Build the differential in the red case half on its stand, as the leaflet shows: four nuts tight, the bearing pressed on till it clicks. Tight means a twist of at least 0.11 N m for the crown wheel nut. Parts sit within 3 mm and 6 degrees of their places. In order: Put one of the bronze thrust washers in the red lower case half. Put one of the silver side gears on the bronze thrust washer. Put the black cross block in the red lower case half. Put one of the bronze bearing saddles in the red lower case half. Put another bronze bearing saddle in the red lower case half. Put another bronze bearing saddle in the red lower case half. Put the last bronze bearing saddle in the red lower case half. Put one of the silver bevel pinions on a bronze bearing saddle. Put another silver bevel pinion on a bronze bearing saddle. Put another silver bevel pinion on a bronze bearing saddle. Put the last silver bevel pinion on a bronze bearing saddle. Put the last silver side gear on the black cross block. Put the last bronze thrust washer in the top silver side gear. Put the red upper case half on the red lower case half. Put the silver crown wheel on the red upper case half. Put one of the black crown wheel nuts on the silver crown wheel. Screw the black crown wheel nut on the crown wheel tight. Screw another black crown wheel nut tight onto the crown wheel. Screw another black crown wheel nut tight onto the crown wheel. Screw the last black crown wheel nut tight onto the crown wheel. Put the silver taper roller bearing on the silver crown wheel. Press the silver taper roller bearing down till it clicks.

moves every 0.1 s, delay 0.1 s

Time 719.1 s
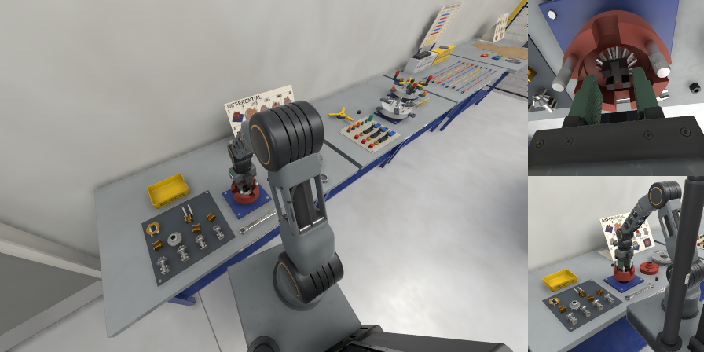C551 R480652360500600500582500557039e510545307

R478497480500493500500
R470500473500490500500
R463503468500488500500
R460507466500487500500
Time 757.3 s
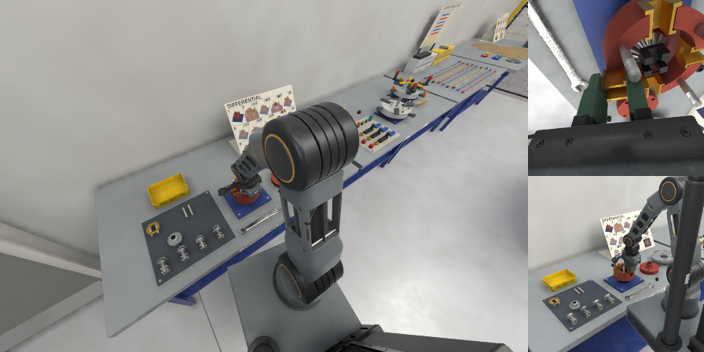C551 R488652349502598518444486581025e516538293

R498501501496500500500
R499502501494500501500
R499503502492500501500
R500504502491500501500
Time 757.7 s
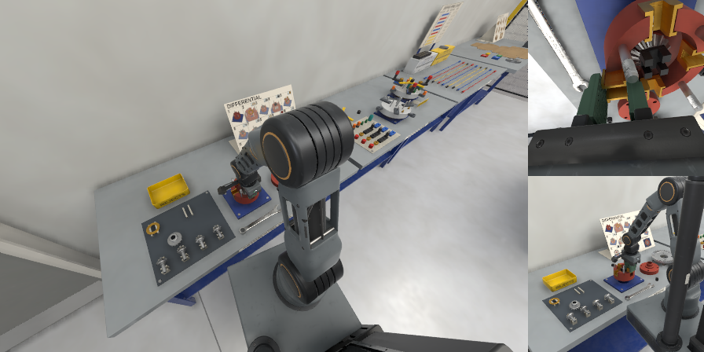C551 R488652349502599512444491582025e515539295

R500505501492500501500
R501505501495500501500
R501505501
R501505500
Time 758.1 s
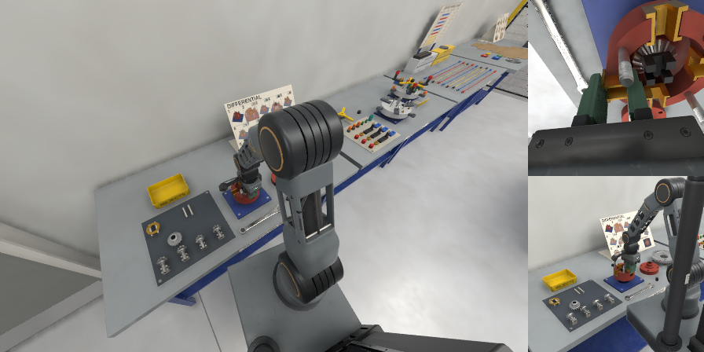C551 R488654350501600500444500583025e514541300

R501505500
R501505500
R501505500
R501505500
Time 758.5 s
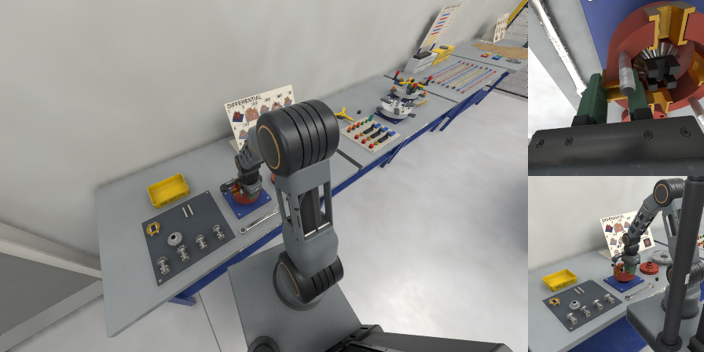C551 R488656350501600500444500583025e513542302

R500505500
R500504500
hold
hold
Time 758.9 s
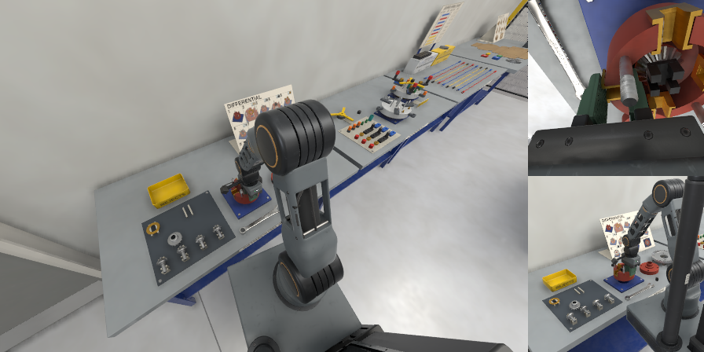C551 R488658350501600500444500583025e512542303

R500500500
hold
hold
hold
R500500500500500500510
R500500500500500500508
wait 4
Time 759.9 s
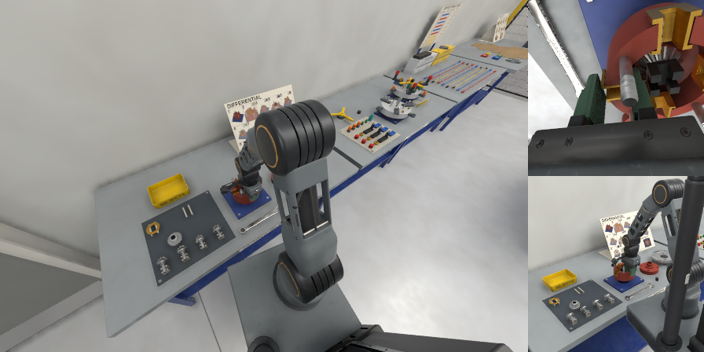C551 R488658350501600500444500583034e512542303

hold
R500498500
R501494500
R501485500
R500475500
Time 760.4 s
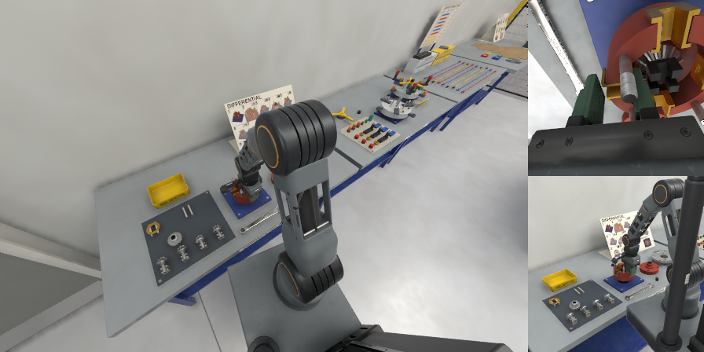C551 R488657350501600500444500583033e513542302

R499469500
R498469499500499500500
R492477494499495500500
R484486487499491500500
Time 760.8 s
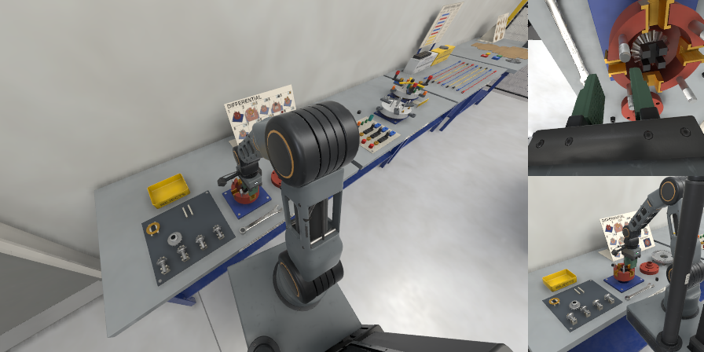C551 R488644349501600500443500582033e517538294

R474495478500485500500
R466501470500480500500
R460505466500476500500
R457508464500475500500
